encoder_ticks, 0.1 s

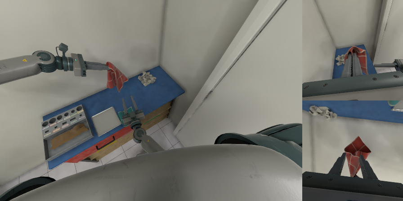R joints -11 -4 -39 103 -90 -29 78, 535 63 997, 99 16 1, -16 99 0, 49. L joints 90 54 -106 102 -36 26 -67, 651 131 1185, 25 -85 -47, -96 -29 1, 3. Torso joints 898. Base. Head -12 58. Camera 121 -10 1608, 52 -11 -85, -21 -98 0
1922,2006,1600,3217,1024,1722,2937,49,3070,2664,840,3214,1639,2341,1290,3,898,0,0,2048,1911,2709

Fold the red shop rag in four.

1942,2007,1562,3207,1023,1658,2940,49,3072,2661,838,3214,1638,2340,1292,1,897,0,0,2048,1911,2709
